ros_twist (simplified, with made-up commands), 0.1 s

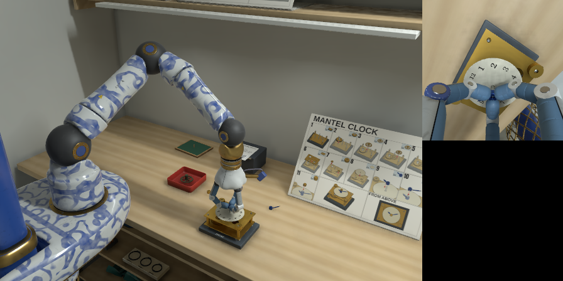R 333 -333 83, -1 0 -100, -100 -3 1, 7, tips 0 -12 131, 10 6 131, -10 5 131. Base. Camera -446 -791 766, 74 50 -45, 56 -83 0

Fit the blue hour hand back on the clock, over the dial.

twist: {linear: {x: -0.001, y: 0.002, z: -0.032}, angular: {x: 0.00, y: 0.00, z: 0.00}}
gripper: {position: 0.000}
thumb: {thumb_x: 0.000, thumb_y: 0.000, thumb_z: 0.000}
index: {index_x: 0.000, index_y: 0.000, index_z: 0.000}
middle: {middle_x: 0.000, middle_y: 0.000, middle_z: 0.000}
cmd_vel: {linear: {x: 0.000, y: 0.000}, angular: {z: 0.00}}
